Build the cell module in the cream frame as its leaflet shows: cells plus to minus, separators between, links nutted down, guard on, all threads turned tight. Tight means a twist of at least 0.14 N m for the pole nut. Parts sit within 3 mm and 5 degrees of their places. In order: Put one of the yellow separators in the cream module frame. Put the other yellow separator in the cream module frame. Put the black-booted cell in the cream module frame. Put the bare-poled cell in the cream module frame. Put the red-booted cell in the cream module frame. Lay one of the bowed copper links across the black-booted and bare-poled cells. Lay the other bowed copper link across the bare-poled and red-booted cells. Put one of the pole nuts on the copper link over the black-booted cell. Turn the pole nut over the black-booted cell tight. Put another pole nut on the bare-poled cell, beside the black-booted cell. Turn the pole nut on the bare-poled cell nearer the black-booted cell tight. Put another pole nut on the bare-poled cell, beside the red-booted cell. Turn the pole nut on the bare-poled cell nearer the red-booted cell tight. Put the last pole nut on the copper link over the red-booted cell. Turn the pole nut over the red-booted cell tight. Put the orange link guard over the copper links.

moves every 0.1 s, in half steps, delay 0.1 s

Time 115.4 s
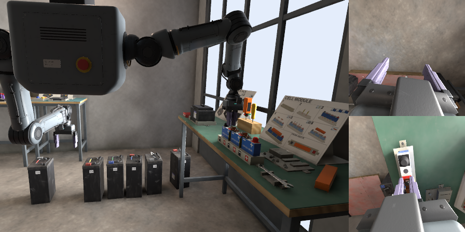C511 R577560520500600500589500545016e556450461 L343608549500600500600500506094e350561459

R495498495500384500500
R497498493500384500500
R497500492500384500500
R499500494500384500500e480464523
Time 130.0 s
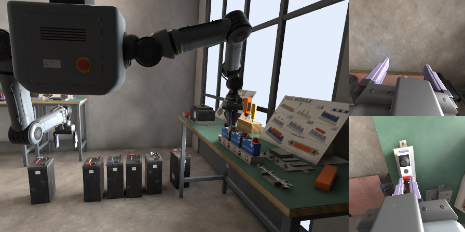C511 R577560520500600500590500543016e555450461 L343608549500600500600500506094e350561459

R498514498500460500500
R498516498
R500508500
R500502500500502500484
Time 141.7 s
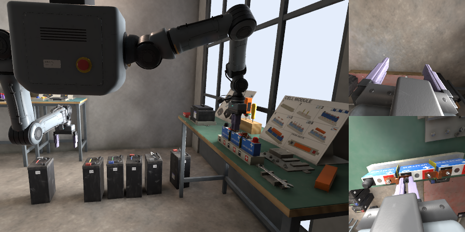C511 R579562506500600500520500402012e556451448 L344608549500600500600500506094e350561459

R498502500500500500500
hold
R498502500500498500510
R498502500500500500504
R498500500
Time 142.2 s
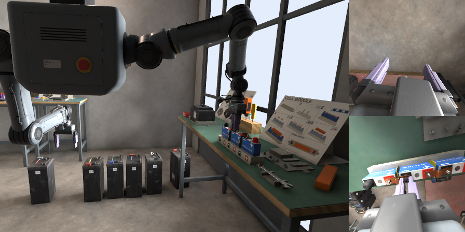C511 R579562506500600500520500402012e556451448 L344608549500600500600500506094e350561459

R498494500
R500488500500490500500
R504490499500450500500
R505496495500406500500
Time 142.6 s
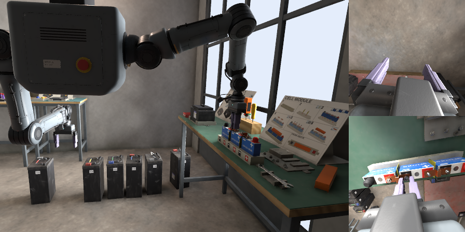C511 R579560506500600500536500407016e555449448 L343608549500600500600500506094e350561459

R503498494500388502500
R505500495500384502500e489472519
R507500497500384500500
R506500499500384500500
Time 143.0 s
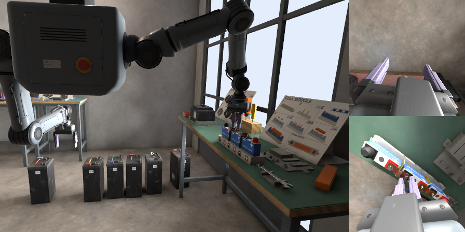C511 R580560505500600500595500468016e553443452 L343608549500600500600500506094e350562459

R506500499500384500500
R508500501502384500500
R508498503502384500500
R508500503500384500500e487476534
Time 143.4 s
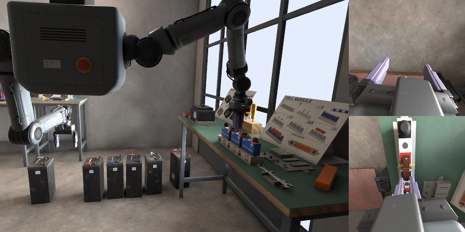C511 R582560505500600500584500554016e551439456 L343608549500600500600500506094e350562459

R505500505500384500500e484476540
R503500507500384500500
R501500506500384500500
R501500506500392500500
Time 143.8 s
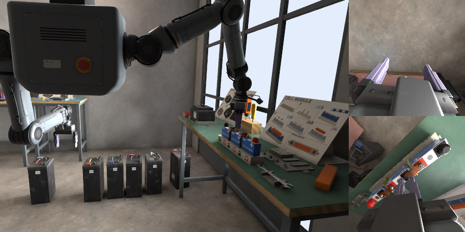C511 R582560506500600500510500600016e547434465 L343608549500600500600500506094e350561459

R501506504500434500500
R500510502
R500508500502498500500
R500504498500500500484
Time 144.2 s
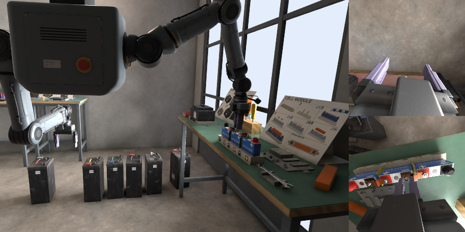C511 R582561507500600500480500598016e547434468 L343608549500600500600500506094e350561459

hold
hold
hold
hold
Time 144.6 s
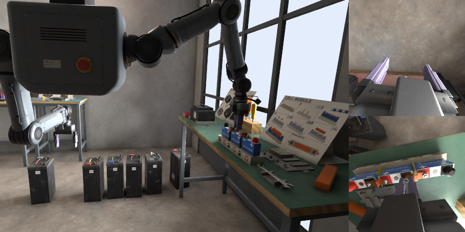C511 R582561507500600500480500598012e547434468 L343608549500600500600500506094e350561459

hold
R500500498500508500500
R501500496500550500500
R499500494500594500500e512512469
R499500494500612500500
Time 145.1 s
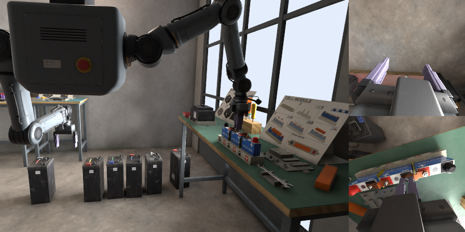C511 R582561506500600500507500600012e549436464 L343608549500600500600500506094e350561459

R497500493500616500500
R495500495500616500500
R495500495500616500500e510516471
R492500497500616500500
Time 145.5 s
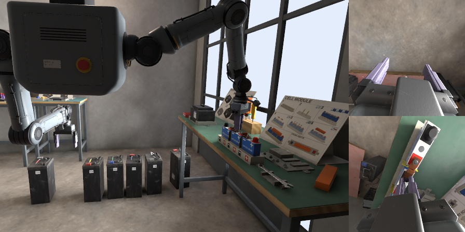C511 R582562505500600500582500557012e552440457 L343608549500600500600500506094e350562459

R492500499500616500500
R492500501500616500500
R493500503500616500500
R493500503500616500500
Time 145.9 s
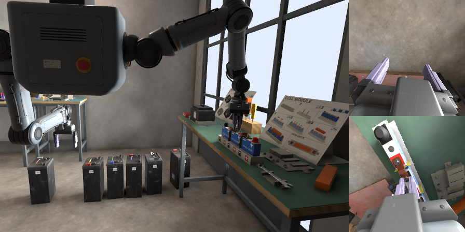C511 R580562504500600500596500471012e554445451 L343608549500600500600500506094e350562459

R493500505500616500500
R495500505500616500500
R497500508500608500500
R499500504500566500500
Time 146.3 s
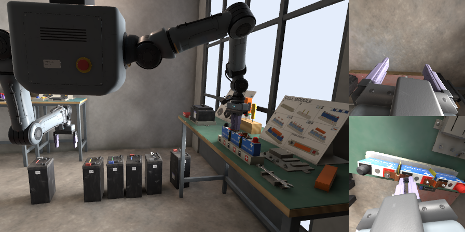C511 R579562505500600500538499408012e556451448 L343608549500600500600500506094e350562459

R500500502502522500500
hold
hold
R500500500500500500510
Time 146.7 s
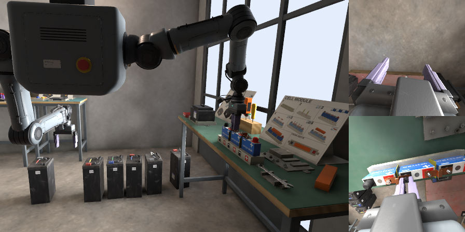C511 R579562506500600500520500402012e556451447 L343608549500600500600500506094e350561459

R500500500500500500504
hold
R500494500
R500488500500490500500e496486501
R502490498500450500500
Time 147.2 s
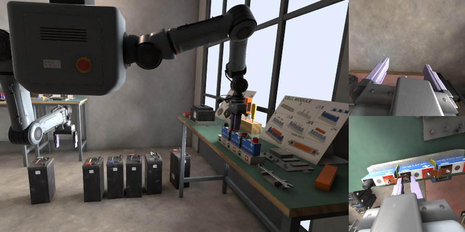C511 R579561506500600500521500402022e555450447 L343608549500600500600500506094e350561459

R503496496500406500500
R503500494500388500500
R505500495500384500500
R507500497500384500500
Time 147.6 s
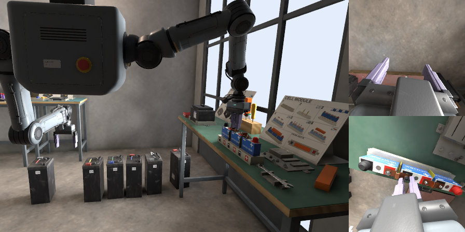C511 R579560505500600500579500439016e554445450 L343608549500600500600500506094e350561459

R508500497500384500500
R508500499500384500500e488474529
R506500501500384500500
R506500503500384500500
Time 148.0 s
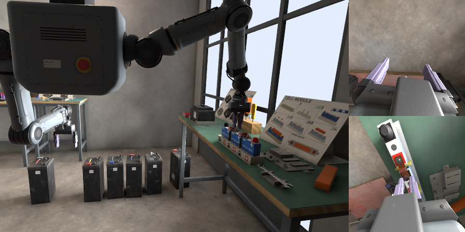C511 R581560504500600500597500524016e551440455 L343608549500600500600500506094e350561459

R505500505500384500500
R505500505500384500500
R505498507500384500500e484478538
R503500507500384500500
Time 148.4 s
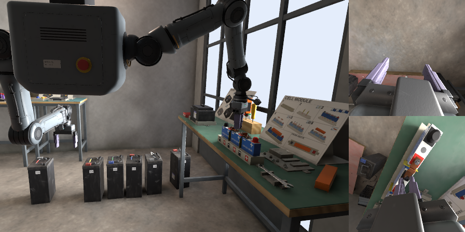C511 R582560506500600500542500591016e549435463 L343608549500600500600500506094e350561459

R501500506500392500500
R499506504502434500500
R500510500500478500500
R500510498
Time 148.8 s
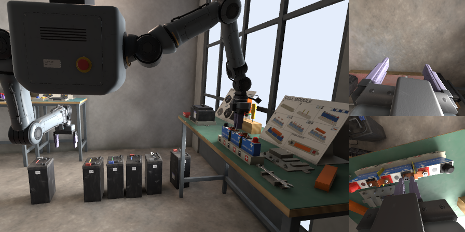C511 R582561507500600500480500598016e547434468 L343608549500600500600500506094e350561459

R500502500500500500484
R500500500
hold
hold
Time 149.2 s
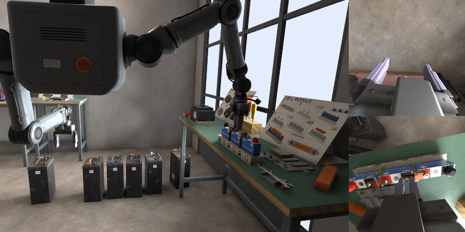C511 R582562507500600500480500598016e547434468 L343608549500600500600500506094e350561459

hold
hold
R500500498500510500500
R501500496500550500500
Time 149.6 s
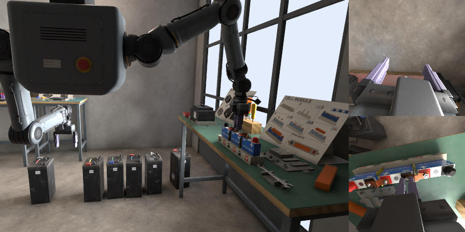C511 R582562507500600500481500598012e547435468 L343608549500600500600500506094e350561459

R501500494500594500500
R499500494500612500500e513516467
R497500493500616500500
R497500493500616500500
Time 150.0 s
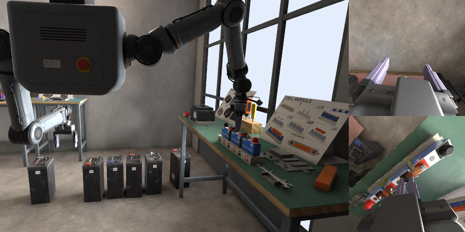C511 R582562505500600500549500587012e550438460 L343608549500600500600500506094e350562459

R495500495500616500500
R494500497498616500500
R492500499498616500500e509518479
R492500499500616500500e507514481
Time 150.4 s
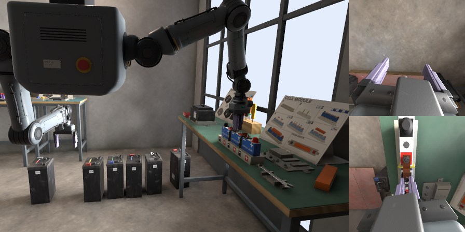C511 R581562504500600500599500516012e553443454 L343608549500600500600500506094e350562459

R492500501500616500500
R493500503500616500500
R493500505500616500500
R495500505500616500500
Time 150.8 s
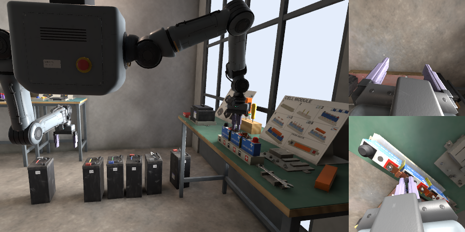C511 R579562505500600500574500433012e555448449 L343608549500600500600500506094e350561459

R497500506500608500500
R497500504500566500500
R500500502500522500500
hold
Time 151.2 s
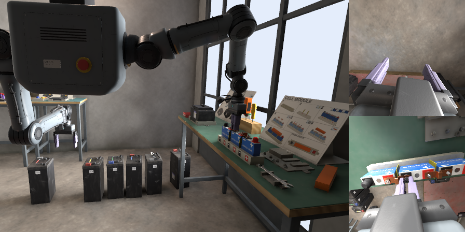C511 R579562506500600500520500402012e556451448 L343608549500600500600500506094e350561459

hold
R500500500500500500510
R500500500500500500504
hold
R500494500
R500488500500492500500
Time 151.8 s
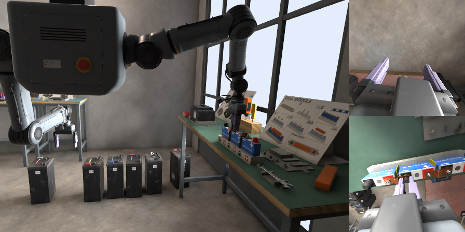C511 R579562506500600500520499402022e556451448 L343608549500600500600500506094e350561459

R500490498500450500500
R503496494500406500500
R505500495500388500500
R505500495500384500500
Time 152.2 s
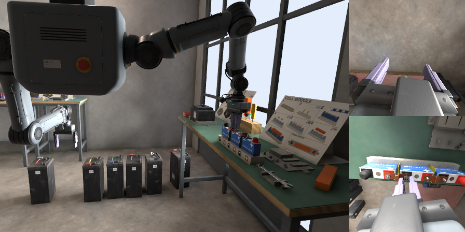C511 R579560505500600500563500423016e554447449 L343608549500600500600500506094e350561459

R505500497500384502500e489472521
R506500499500384502500
R508498499500382500500
R508500501500384500500
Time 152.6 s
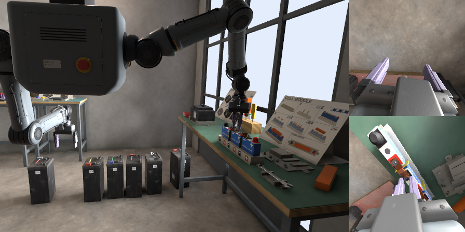C511 R581560504500600500600500501016e552441454 L343608549500600500600500506094e350561459

R506500503500384500500
R505500505502384500500e485476532
R505500505502384500500
R505498507500384500500
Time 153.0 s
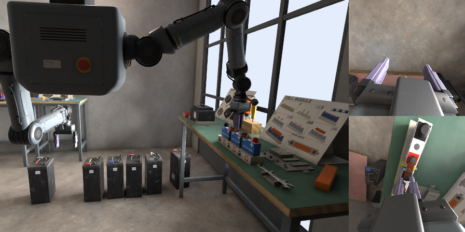C511 R582560505500600500561500579016e549437461 L343608549500600500600500506094e350562459

R503498507500384500500
R501502506500392500500
R499508504500434500500
R500510500500478500500
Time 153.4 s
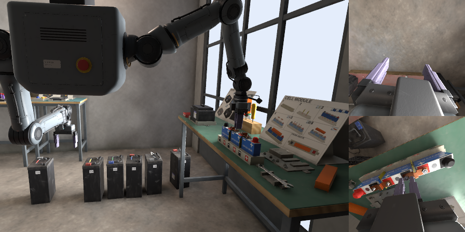C511 R582560507500600500484500599016e547434467 L343608549500600500600500506094e350562459

R500508500
R500504500500502500484
hold
hold
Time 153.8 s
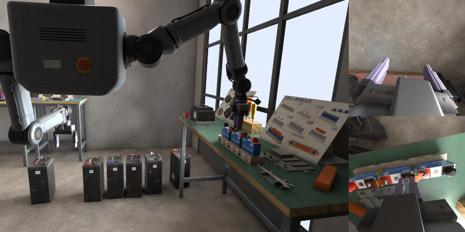C511 R582562506500600499480501598015e547435468 L343608549500600500600500506094e350562459

hold
R502498498500508500500
R501498496500550500500
R501498494500594498500e512510471
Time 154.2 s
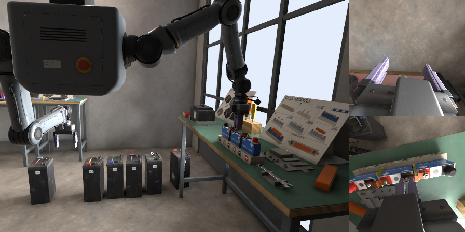C511 R582562506500600500488500599012e548436466 L343608549500600500600500506094e350562459

R499500494500612500500
R499500494500614500500
R497500493500616500500
R495500495500616500500e510516471
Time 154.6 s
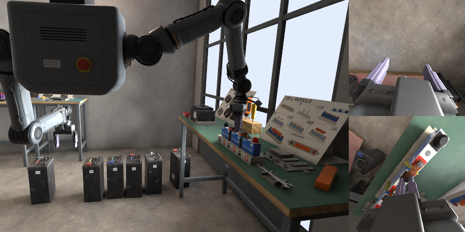C511 R582562505500600500567500574012e551440458 L343608549500600500600500506094e350561459

R494500497500616500500
R492500497500616500500
R492500499500616500500
R494500501500616500500
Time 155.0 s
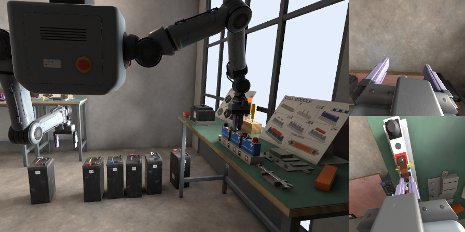C511 R580562504500600500600500494012e554444452 L343608549500600500600500506094e350561459

R493500503500616500500
R493500505500616500500
R495500505500616500500
R497500506500608502500
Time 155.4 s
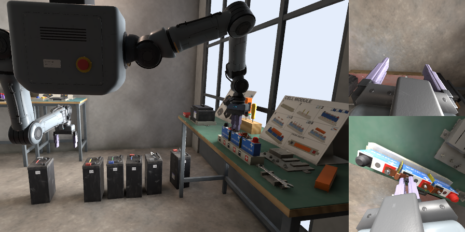C511 R579562505501600500557499418012e556450448 L343608549500600500600500506094e350561459

R497500504500566502500
R498500502500522500500
hold
hold
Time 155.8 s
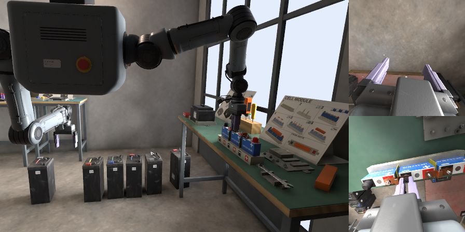C511 R579562506500600500519500402012e556451448 L343608549500600500600500506094e350561459

R500500500500500500510
R500500500500500500504
R498498500
R498492500
R500486500500490500500
R502490498500450500500e493480505
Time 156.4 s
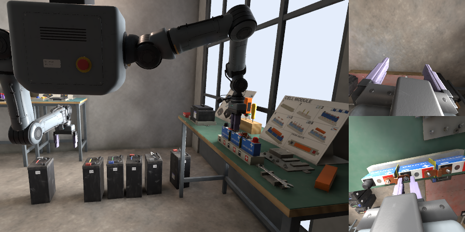C511 R579560506500600500523500403016e556450447 L343608549500600500600500506094e350561459

R505496495500406500500e490472513
R505500493500388502500
R505500495500384502500
R505500497500384500500
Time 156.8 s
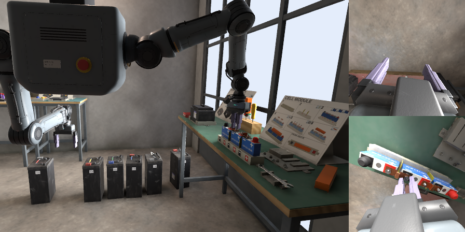C511 R580560505500600500585500448016e554445450 L343608549500600500600500506094e350561459

R507500497500384500500
R508500499500384500500
R508500501500384500500
R506500503500384500500e488476531
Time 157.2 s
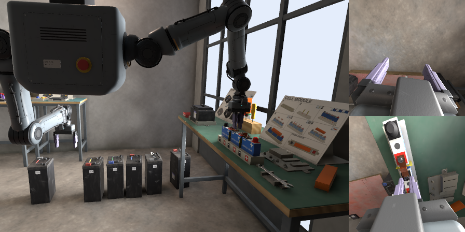C511 R581560504500600500594500534016e552441455 L343608549500600500600500506094e350561459

R505498505500384500500
R505500505500384500500
R505500507502384500500
R503500507500384500500e482480538
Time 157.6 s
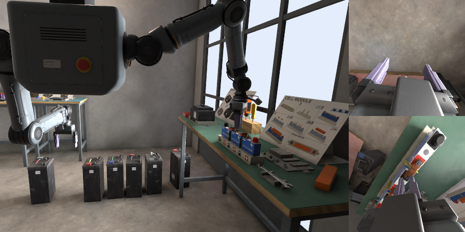C511 R582560506500600500532500595016e549436462 L343608549500600500600500506094e350561459

R501500506500392500500
R499506504500434500500
R500512500500478500500
hold
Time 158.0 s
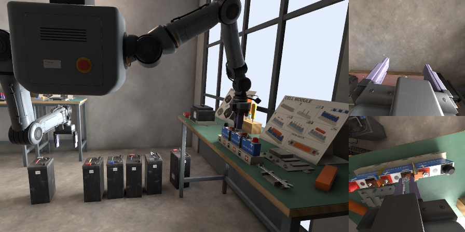C511 R582561506500600499480501598016e547435468 L343608549500600500600500506094e350562459

R500504500502500500484
hold
hold
hold
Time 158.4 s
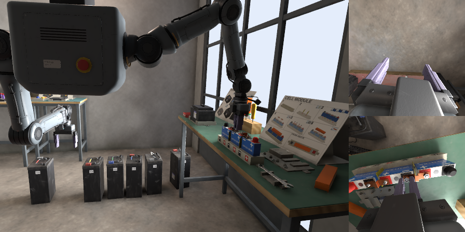C511 R582562506500600500480500598016e547435467 L343608549500600500600500506094e350562459

hold
hold
R500498498500508500500
R501498496498550500500
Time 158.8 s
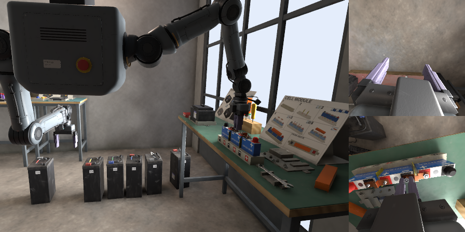C511 R582562507500600500482500598012e547435467 L343608549500600500600500506094e350562459

R501500494498594500500
R499500494500612500500e515516468
R497500493500616500500
R497500493500616500500
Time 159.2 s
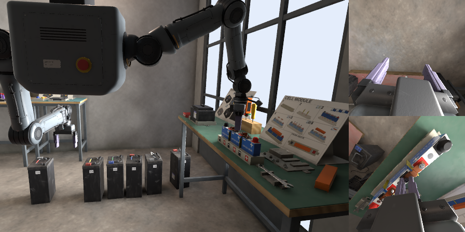C511 R582562505500600500558500581012e551438460 L343608549500600500600500506094e350561459

R495500495500616500500
R494500497500616500500
R494500497500616500500
R492500499500616500500e507516481
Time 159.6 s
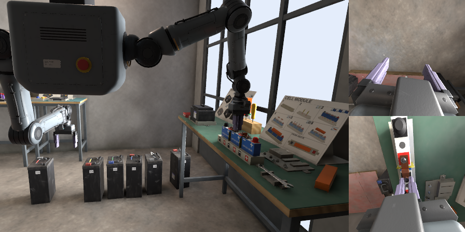C511 R581562504500600500600500505012e553444453 L343608549500600500600500506094e350561459

R494500501500616500500
R493500503500616502500
R493500505500616500500
R495500505500616500500
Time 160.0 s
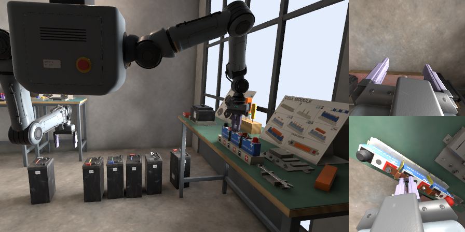C511 R579562505500600500566499425012e555448449 L343608549500600500600500506094e350561459

R497500506500608500500
R497500504500566500500
R500500502502522500500
hold
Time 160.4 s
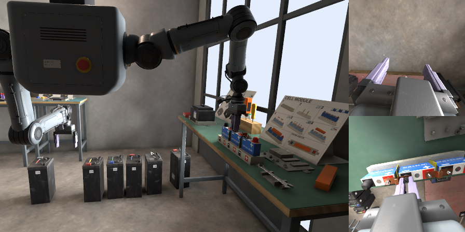C511 R579562506500600500520500402012e556451448 L343608549500600500600500506094e350561459

R500500500500500500500
R500500500500500500510
R500500500500500500504
R500498500
R500492500
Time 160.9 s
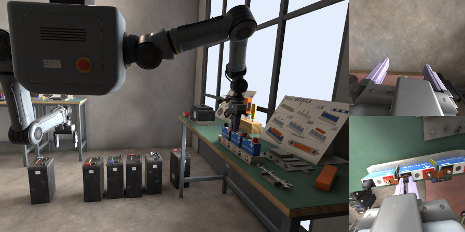C511 R579562506500600500520500402015e556451448 L343608549500600500600500506094e350561459

R500484500500492500500
R500488498500450500500
R503496494500406500500
R503500494500388500500
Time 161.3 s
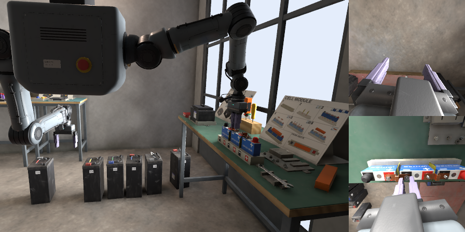C511 R579560505500600500554500416016e555448448 L343608549500600500600500506094e350561459

R505500495500384500500e489470519
R507500497500384500500
R507500497500384500500
R508500499500384500500
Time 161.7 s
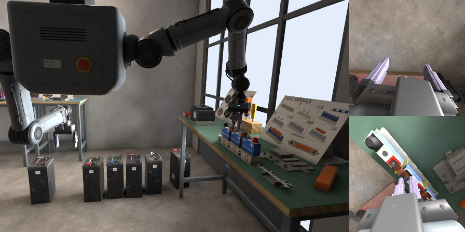C511 R580560504500600500599500490016e553442452 L343608549500600500600500506094e350561459

R508500501500384500500
R508500503500384500500
R505500505500384500500e487478534
R505500507500384500500
